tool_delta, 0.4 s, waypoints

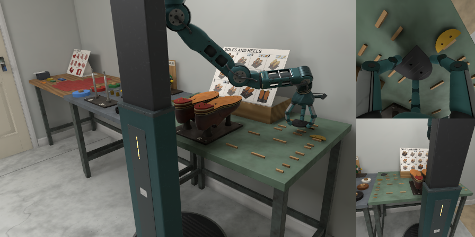R 539 497 1179, -1 100 0, -53 -1 -85, 70, tips 0 -42 152, 37 22 152, -38 22 152. Base. Camera 553, -2 35 94, 100 6 0

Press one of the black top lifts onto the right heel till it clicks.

R499503498500500499486t500505499i493496498m507495498 B428500500
